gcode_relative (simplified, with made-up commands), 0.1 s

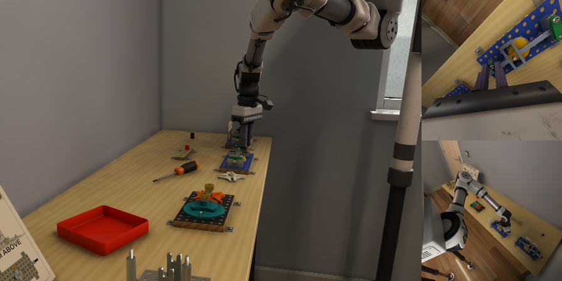R 575 82 57, 0 1 -100, 17 99 1, 15. Base. Camera 108 1233 350, 45 -87 -23, -89 -46 3

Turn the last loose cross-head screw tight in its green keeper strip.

G91 G1 X0.0 Y0.0 Z0.0 A-0.1 B-0.2 C12.0 S14.8
